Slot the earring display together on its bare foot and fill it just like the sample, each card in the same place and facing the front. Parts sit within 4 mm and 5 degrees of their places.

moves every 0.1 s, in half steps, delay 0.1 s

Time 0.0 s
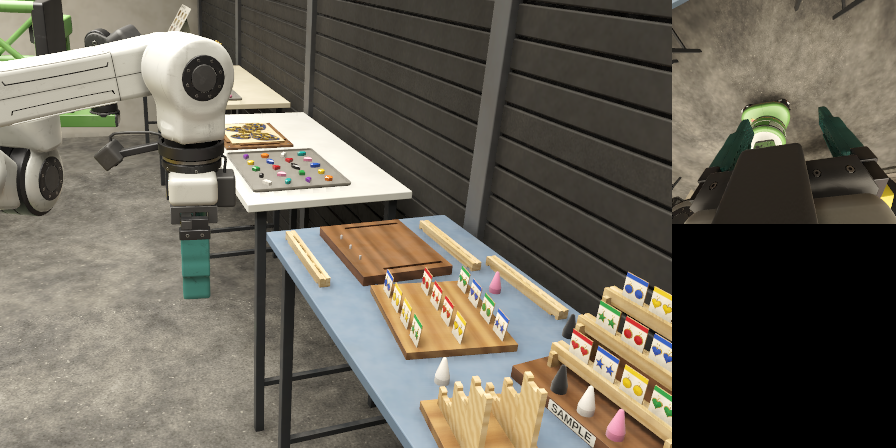C523 R466591417500600500521500402094e386548390

hold
R500496500
R500488500e500488500
R500476500e500476500
R500466500e500466500
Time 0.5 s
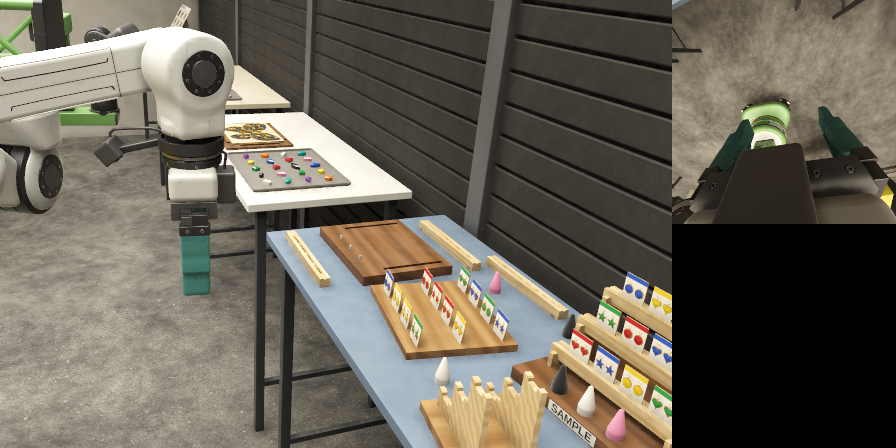C523 R466589418500600500521500402094e386547390

R500458500e500462500
R500448500e500456502
R500454500e500458502
R498462500e500462500
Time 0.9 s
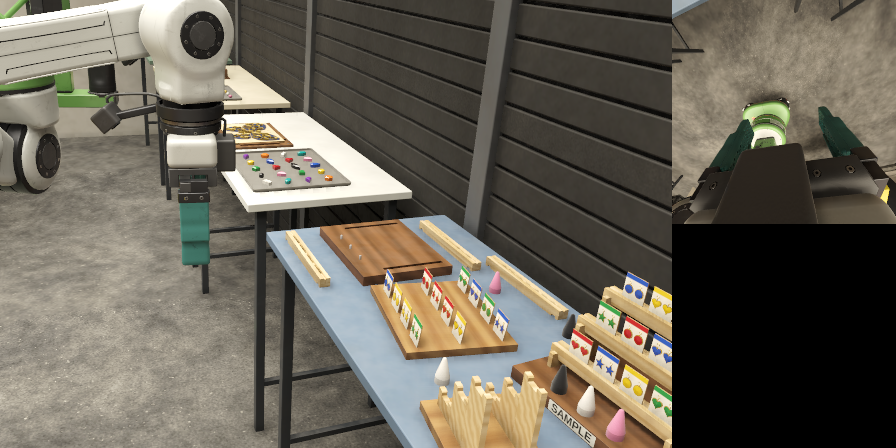C523 R466579417500600500521500402094e386538391

R498460500e500462500
R500460500e500462500
R500464500e500462500
R500464500e500462498
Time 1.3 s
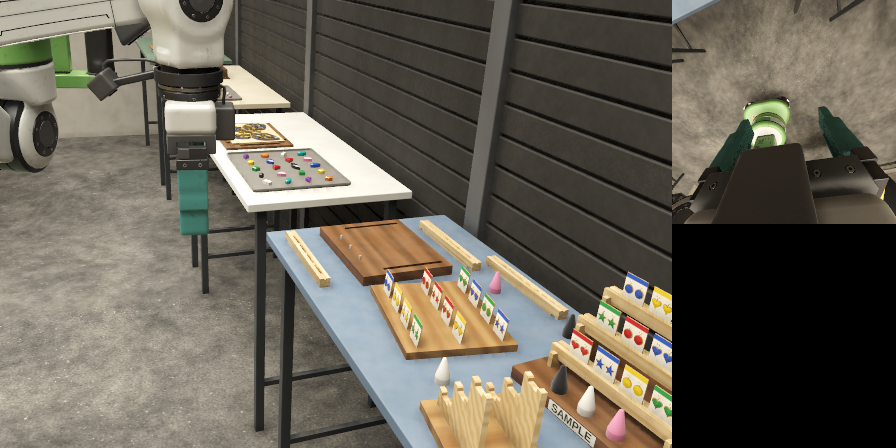C523 R466571417500600500521500402094e386530391

R500458500e500458500
R500458500e500458500
R500458500e500460500
R498462500e500462500
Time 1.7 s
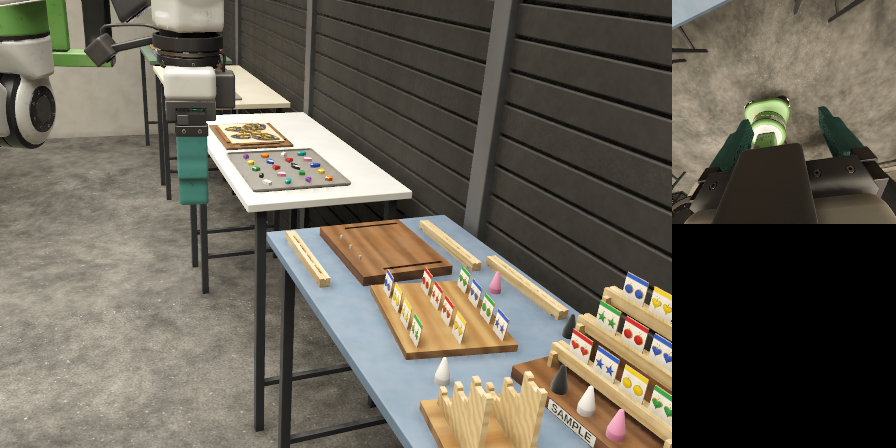C523 R466561417500600500521500402094e386519391

R500462500e500462500
R500460500e500460500
R500460500e500460500
R500462502e500462500
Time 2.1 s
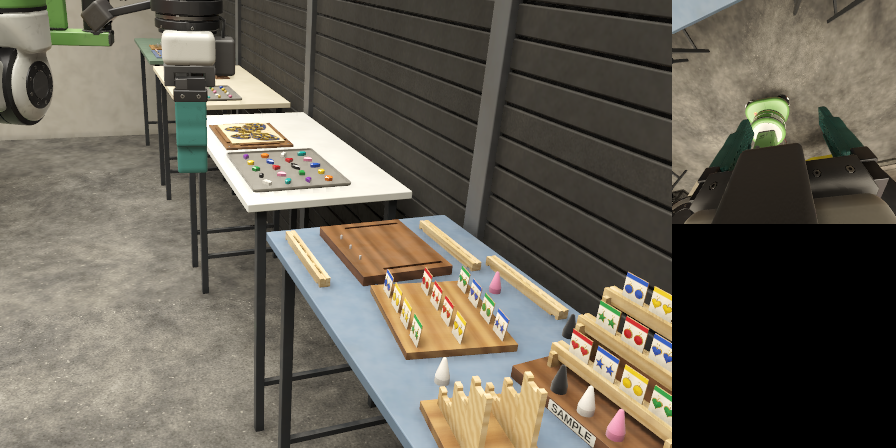C523 R466553417500600500521500402094e386513391

R500464500e500464500
R500462500e500464500
R498462500e500464500
R498468500e498464498
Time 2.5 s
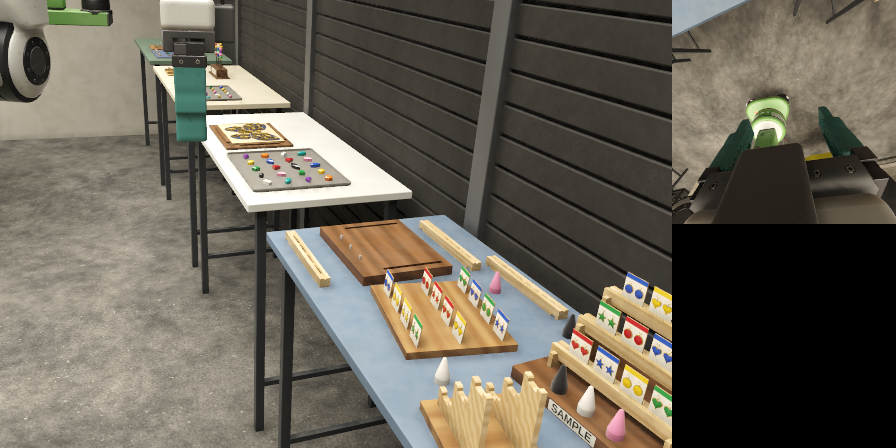C523 R466545417500600500521500402094e386504391

R500478500e498470498
Re500484498
hold
hold
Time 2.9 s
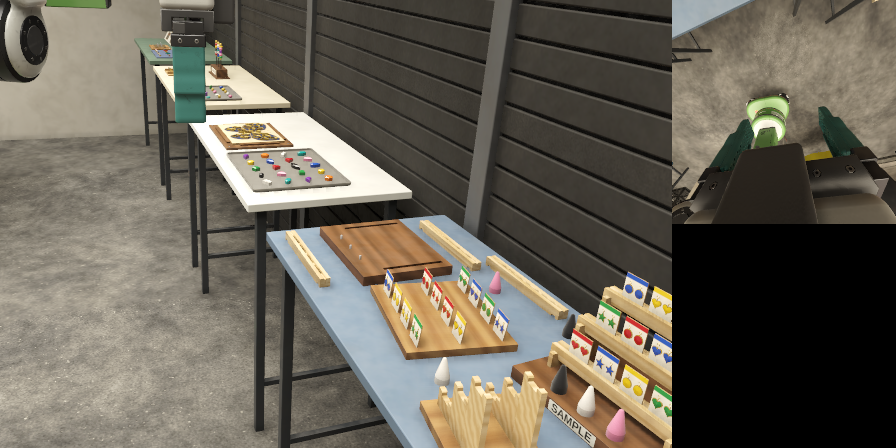C523 R466542417500600500521500402094e386498390

hold
B502500500
B505500501
B509500502
B513501503
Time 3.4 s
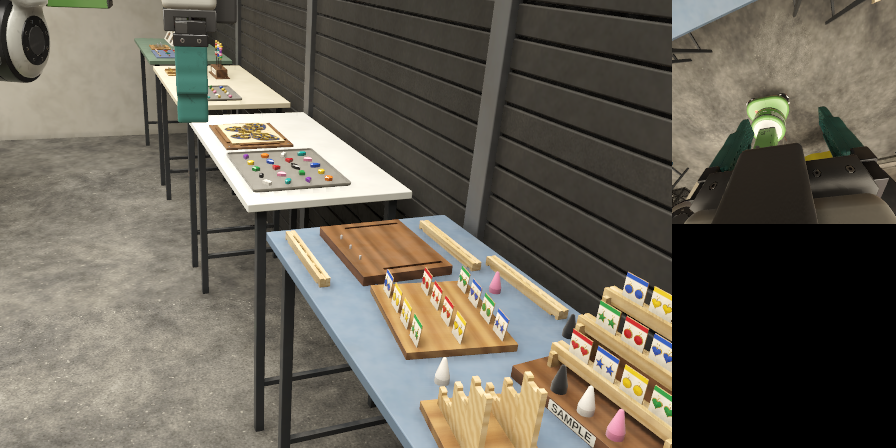C523 R467542418500600500521500402094e387499390

B517501504
B521501505
B524501505
B528501506
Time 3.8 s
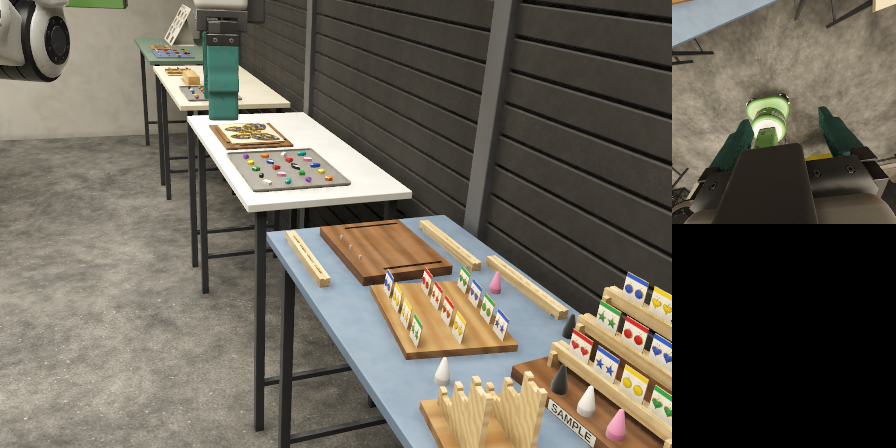C523 R474542422500600500522500402094e395499393

B531501507
B533501507
B535501507
B538501508
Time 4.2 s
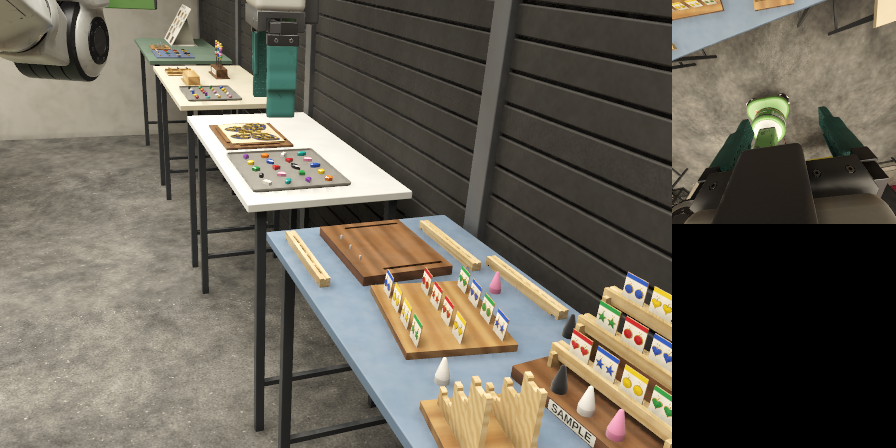C523 R488542428500600500524500403094e409499398

B540501509
B541502509
B541502509
B542501509
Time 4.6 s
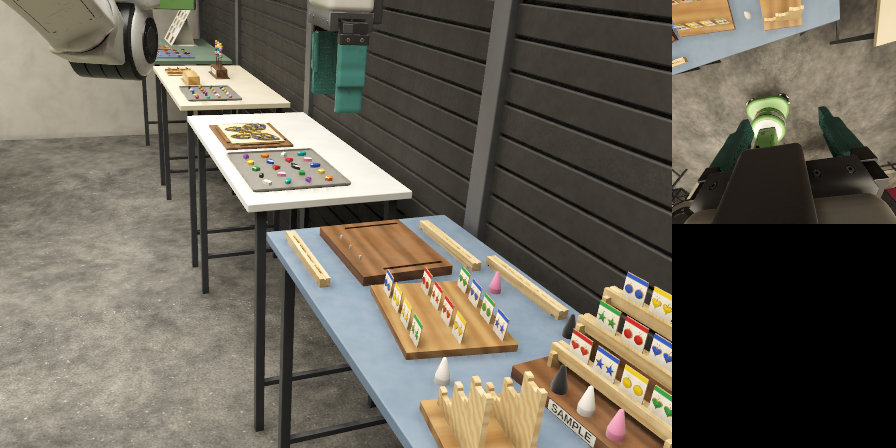C523 R509542439500600500527500404094e433499408

B542501509
B542502509
B541502509
B539501509
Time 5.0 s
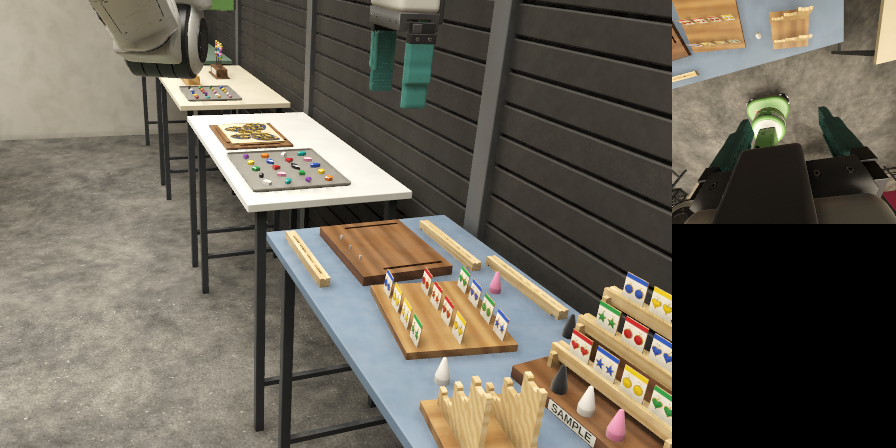C523 R525542448500600500529500404094e448499414

B538501508
B536501508
B534501507
B531501507
